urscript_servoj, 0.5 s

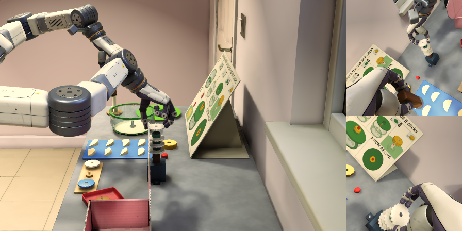R joints 85 7 -83 84 52 -78 64, 602 101 183, 0 1 -100, 97 26 1, 45, tips 14 16 125, 24 75 125, 6 75 125, -10 41 59, -22 40 54. L joints 135 86 -119 125 92 -66 15, 449 325 266, 0 0 -100, -91 42 0, 18, tips 16 -30 124, 24 -63 125, 6 -63 125, -10 -43 56, -22 -42 51. Torso joints 692. Base. Camera 622 -1368 736, 2 94 -34, 100 -2 0
servoj([1.4887, 0.1221, -1.4514, 1.4636, 0.9030, -1.3550, 1.1094]) # right
rq_move(137) # right
set_thumb([0.014, 0.016, 0.125]) # right
set_index([0.024, 0.075, 0.125]) # right
set_middle([0.006, 0.075, 0.125]) # right
set_ring([-0.010, 0.041, 0.059]) # right
set_little([-0.022, 0.040, 0.054]) # right
servoj([2.3608, 1.5087, -2.0809, 2.1804, 1.6049, -1.1433, 0.2647]) # left
rq_move(207) # left
set_thumb([0.016, -0.030, 0.124]) # left
set_index([0.024, -0.063, 0.125]) # left
set_middle([0.006, -0.063, 0.125]) # left
set_ring([-0.010, -0.043, 0.056]) # left
set_little([-0.022, -0.042, 0.051]) # left
set_torso([0.692])
set_base([0.000, 0.000, 0.0000])

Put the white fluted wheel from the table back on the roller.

servoj([1.4681, 0.1230, -1.4625, 1.4621, 0.8830, -1.3399, 1.1158]) # right
rq_move(176) # right
set_thumb([0.015, 0.020, 0.124]) # right
set_index([0.024, 0.073, 0.125]) # right
set_middle([0.006, 0.072, 0.125]) # right
set_ring([-0.011, 0.041, 0.059]) # right
set_little([-0.021, 0.040, 0.054]) # right
rq_move(247) # left
set_thumb([0.017, -0.048, 0.118]) # left
set_index([0.022, -0.053, 0.121]) # left
set_middle([0.006, -0.055, 0.122]) # left
